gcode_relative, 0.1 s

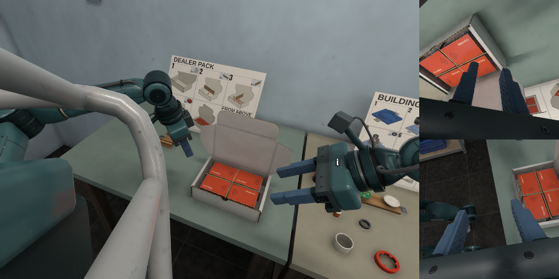R 383 -129 1059, 0 76 -65, 100 0 0, 58. L 502 134 958, 22 -21 -95, 72 70 1, 30. Base. Camera 74 -97 1387, 72 27 -63, 38 -92 4

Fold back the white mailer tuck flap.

T1 G91 G1 X22.8 Y-0.2 Z-0.1 A0.0 B0.0 C0.0 S30.1
T2 G91 G1 X9.3 Y6.0 Z2.3 A-0.3 B-0.2 C-4.2 S30.1
